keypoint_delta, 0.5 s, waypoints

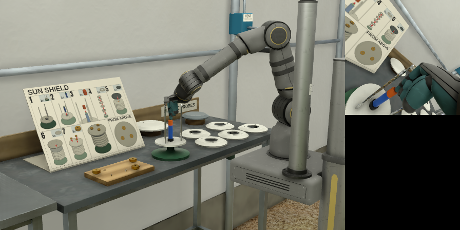R -4 368 1590, -9 96 27, -33 -28 90, 0, tips 17 37 68, 15 39 104, 5 37 62. Base. Camera 1355, 0 22 98, 100 0 0

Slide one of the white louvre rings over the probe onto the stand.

R500492500500500500500500500t500500500i500501501m500500500 B500500500
